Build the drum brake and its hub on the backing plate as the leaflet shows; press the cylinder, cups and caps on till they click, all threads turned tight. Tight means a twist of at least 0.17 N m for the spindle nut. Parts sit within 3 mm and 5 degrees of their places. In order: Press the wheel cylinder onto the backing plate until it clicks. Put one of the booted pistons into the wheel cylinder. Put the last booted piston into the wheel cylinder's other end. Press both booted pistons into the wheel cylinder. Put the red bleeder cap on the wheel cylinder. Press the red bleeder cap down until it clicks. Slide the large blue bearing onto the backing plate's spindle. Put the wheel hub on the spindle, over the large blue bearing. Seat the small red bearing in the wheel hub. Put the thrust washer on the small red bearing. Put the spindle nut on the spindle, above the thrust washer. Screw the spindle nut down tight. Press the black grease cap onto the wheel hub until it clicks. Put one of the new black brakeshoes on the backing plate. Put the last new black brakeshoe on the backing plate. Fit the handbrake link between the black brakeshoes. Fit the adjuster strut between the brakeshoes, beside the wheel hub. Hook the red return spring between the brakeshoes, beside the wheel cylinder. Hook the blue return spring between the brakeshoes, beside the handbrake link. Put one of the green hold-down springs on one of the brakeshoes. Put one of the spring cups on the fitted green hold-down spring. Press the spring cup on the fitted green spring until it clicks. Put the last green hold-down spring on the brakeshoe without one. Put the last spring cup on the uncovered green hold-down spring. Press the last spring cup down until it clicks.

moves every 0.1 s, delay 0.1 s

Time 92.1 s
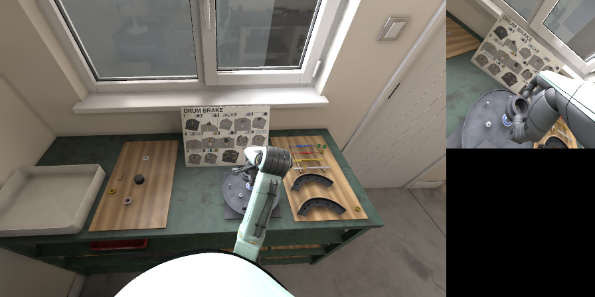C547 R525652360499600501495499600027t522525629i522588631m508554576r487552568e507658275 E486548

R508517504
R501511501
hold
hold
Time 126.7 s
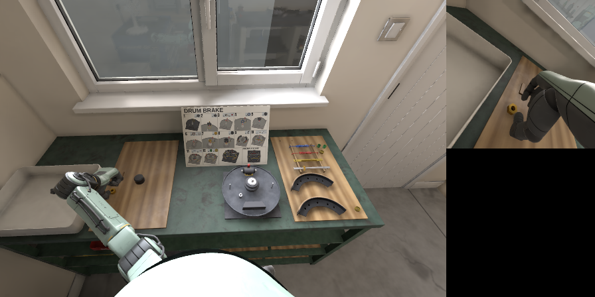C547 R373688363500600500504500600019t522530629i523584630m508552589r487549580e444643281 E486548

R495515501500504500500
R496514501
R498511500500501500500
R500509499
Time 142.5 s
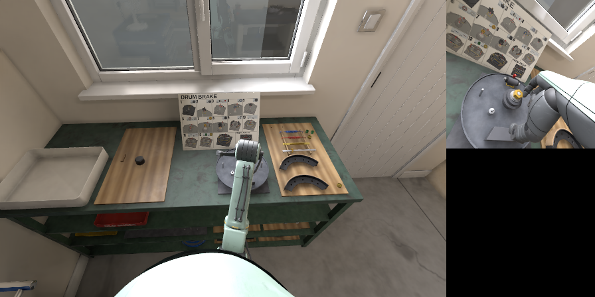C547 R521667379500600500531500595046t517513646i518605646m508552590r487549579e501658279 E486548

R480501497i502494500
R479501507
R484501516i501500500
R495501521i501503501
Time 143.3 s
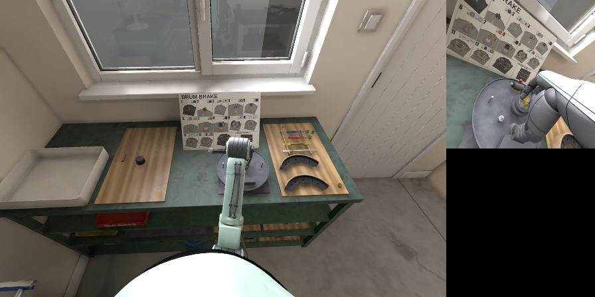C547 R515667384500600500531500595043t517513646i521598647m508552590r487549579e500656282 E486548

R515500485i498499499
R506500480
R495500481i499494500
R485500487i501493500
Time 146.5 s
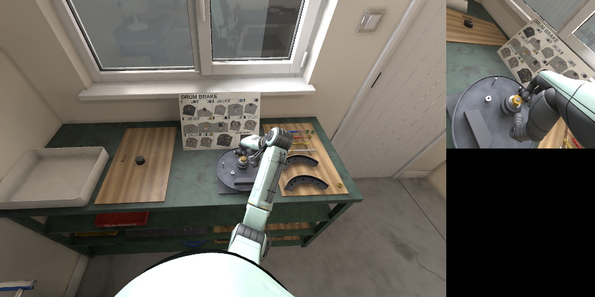C547 R525669390500600500446500584020t522529629i522585630m508552590r487549579e515649293 E486548

R492504507500463500500t500499499i501493499m500500498r500500499
R490506504500462500500t501505497i502489497m500499496r500500496
R490508500500462500500t501513495i502487496
R492508497499464500500t500501501i499505503m500500502r500500502
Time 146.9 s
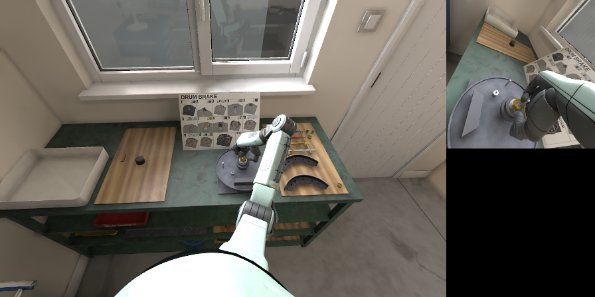C547 R522670393500600501409499542011t522532627i524574627m508552587r487549577e520638306 E486548

R495506496499477500500i498512506m500500503
R497506497499491499500t500494503i497515507
R499506499t500497501i497513507m500501501
Rt500499500i499502501
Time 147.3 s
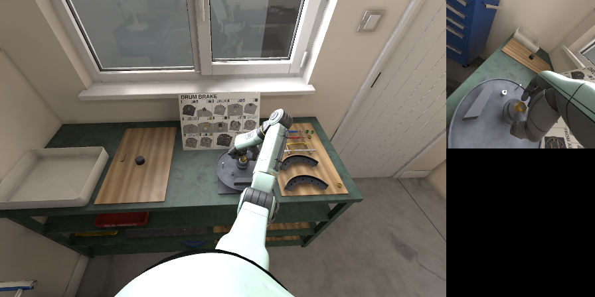C547 R520671391500600500401500514017t522531629i522584631m508552589r487549580e521631314 E486548

R500499500500501500500i501497499
Ri501495498
R501500500t500503500i501496499
Rt500504500i500494500
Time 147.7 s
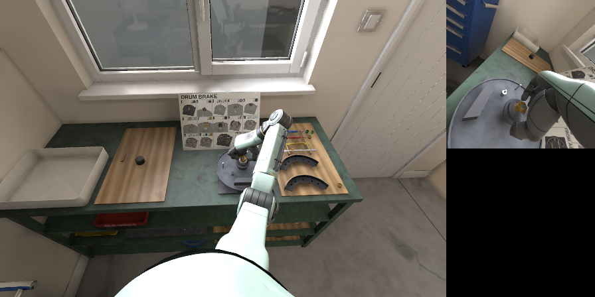C547 R520672391500600500401500514017t522531629i523582631m508553590r487549580e521631314 E486548

Rt500503500i500495500
Rt500502500i501495500
Rt500497500i501494500
Rt500498499i500499499
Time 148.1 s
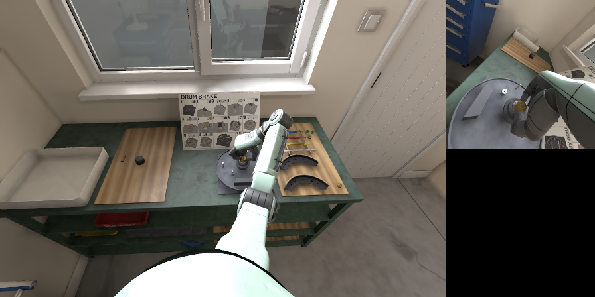C547 R520672391500600500401500515011t522534629i524576631m508553590r487549580e521631314 E486548

Rt501510496i501490495m500500498r500500498
Rt503522491i504480488m500499496r500500496
Rt503525489i505477486
Rt502519491i504480488m500500496r500500496
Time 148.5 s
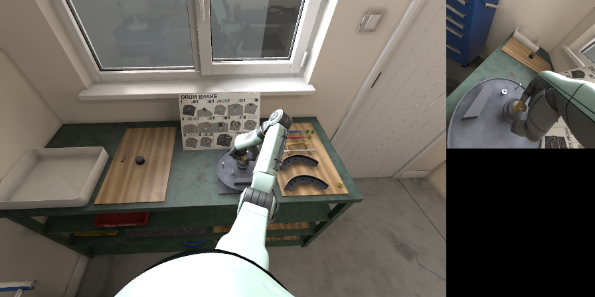C547 R520672392500600500401500515009t523535628i524575631m508552587r487549577e521631314 E486548

Rt501516493i504482491m500500496r500500497
Rt501519491i503479488m500500496r500500497
Rm500500496r500501497
Rt500515493i501483491m500500496r500501497
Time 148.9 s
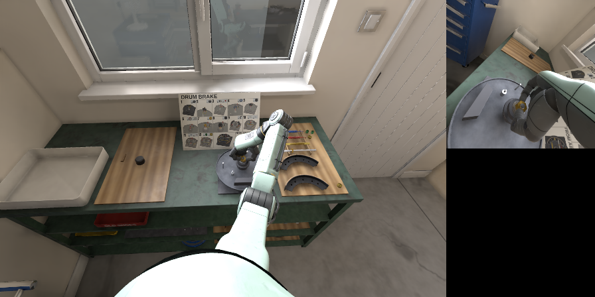C547 R520672391499600500401499515007t524536628i524574631m508552582r487549573e521631314 E486548

Rt500512494i503485492m500500496r500501497
Rm500500497r500501497
R500500501500501500500t500517492i504482489m500501498
R500500501500510500500t501520490i505479487r500501498
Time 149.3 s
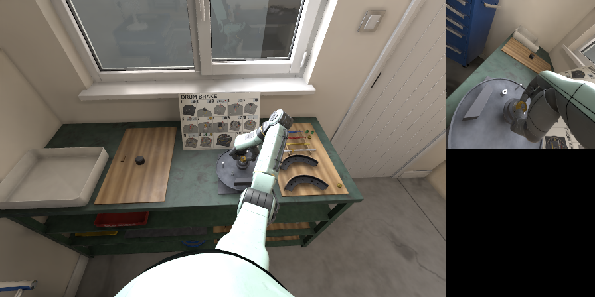C547 R520672391500600500401500515008t524536628i524574631m508552577r487550569e521631314 E486548

R500500500500522500500i503478487m500502499r500502498
R501500500500532499500t500516493i502482490m500501498
R501500501500539499500t500517492
R501500500500541500500t501520490i504479487
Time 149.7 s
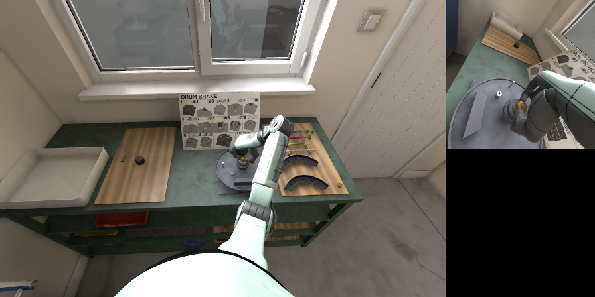C547 R520672391500600500413500550008t524536628i524574631m508554575r487552567e519638307 E486548

R502500501501541500500t501523488i505476485
R502500501500541500500t502526485i506474482m500500501
R502500500500540500500t502529483i507472480r500499501
R502500500500539499500
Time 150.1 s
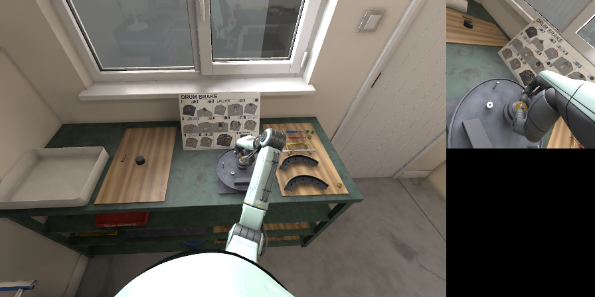C547 R521672392499600500459500591008t524536628i524574631m508554575r487552567e513649294 E486548

R502500500500539499500t502528484
R502500500500538500500i506473481
R502500500500538500500t502529483i507471479
R502501500499538500500
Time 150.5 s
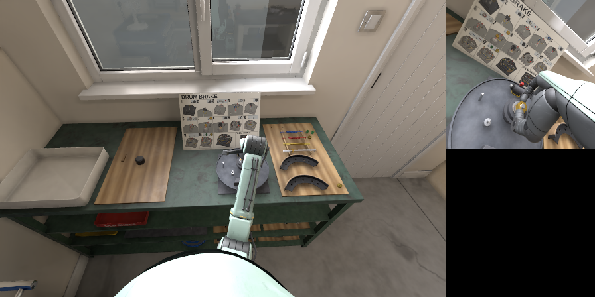C547 R521672391499600501516499599008t523536629i524574631m508554576r487551567e505654286 E486548

R502501499499538500500
R502501499499539500500
R502501499499539500500
R502501499499540500500
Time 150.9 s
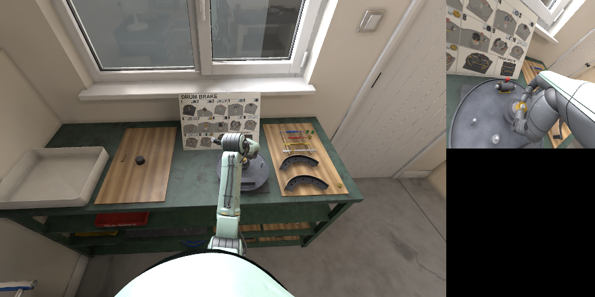C547 R521672391500600501568499574008t522537629i524574631m508554576r487551567e498654288 E486548

R502501498498542500500
R501501498498541501500
R501501498498536501500
R502501497498528501500
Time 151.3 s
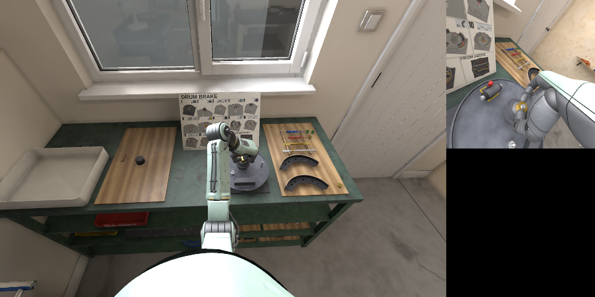C547 R521672391500600502597499523008t520537629i524574631m508554576r487551567e493649297 E486548

R502501497498516501500
hold
R502501497498502501500
hold
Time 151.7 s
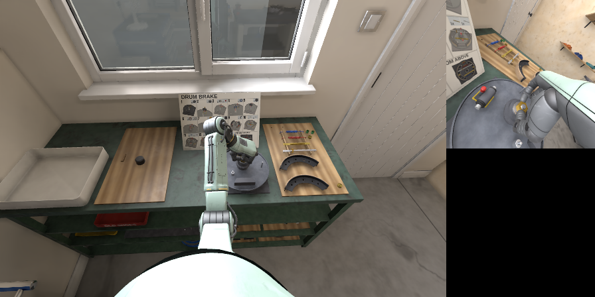C547 R521672391501600501600499504008t519537629i524574631m508554576r487551567e492644303 E486548

hold
R502501497499501501500t504520490i504479488
Rt501505498i501495498
Rt500499500i501500500
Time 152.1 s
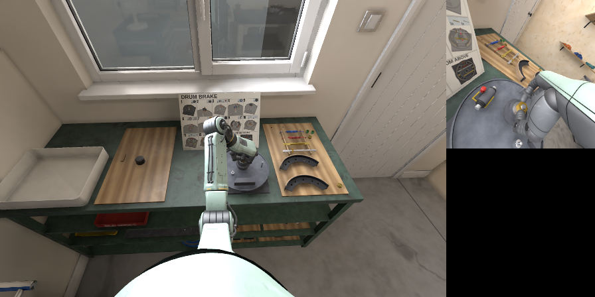C547 R521672391501600502600499504008t520536629i524574631m508554576r487551567e492644304 E486548

Ri501501500
Rt500499500i500502500
Rt499499499
Rt499497499i499504500
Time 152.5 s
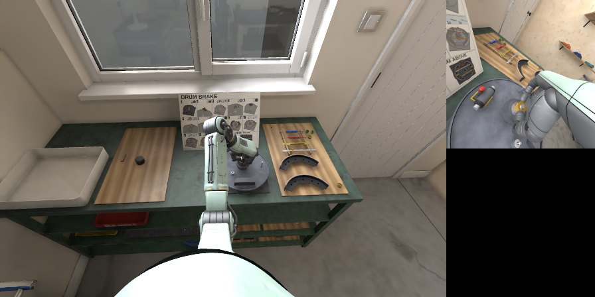C547 R521672390501600501600499503012t520534630i524576632m508554576r487551567e492644304 E486548

Rt500495499i499506500m500499505r500498504
Rt502495499i499505499m500499507r500497507
Rt502498500m500500507r500497508
R499500500499498500500t502501500m500500507r500499507
